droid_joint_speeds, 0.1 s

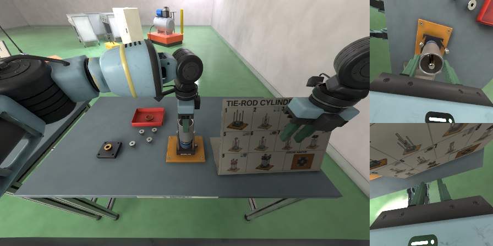R joints 124 65 -80 120 101 -102 -119, 417 -310 219, 0 1 -100, -9 -100 -1, 30. L joints 126 10 -95 81 100 -89 -19, 519 -1 174, 0 0 -100, 100 1 0, 56. Torso joints 414. Base. Head 0 45. Camera 191 0 503, 71 0 -71, 0 -100 0

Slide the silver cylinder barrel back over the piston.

[0.00, 0.00, 0.00, -0.01, 0.00, 0.00, -0.01, 0.73, -0.01, 0.00, 0.00, -0.01, 0.00, 0.00, -0.01, 0.56, 0.001, 0.000, 0.000, 0.00, 0.00, 0.00]
